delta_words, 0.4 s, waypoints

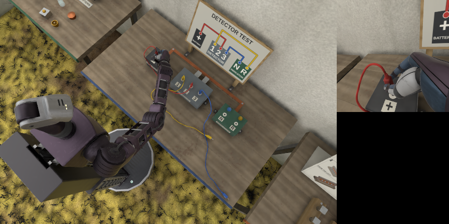R -54 1063 648, -58 63 51, 67 1 74, 4, tips 13 27 104, 13 49 105, 6 38 53, -8 35 47, -18 35 43. Base. Camera 1204, 1 96 27, 100 -1 0

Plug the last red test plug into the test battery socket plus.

R right 2 down 18 tipaway 0 close 3t501510497i502489496m500500500r500500500l500499501 B500500500
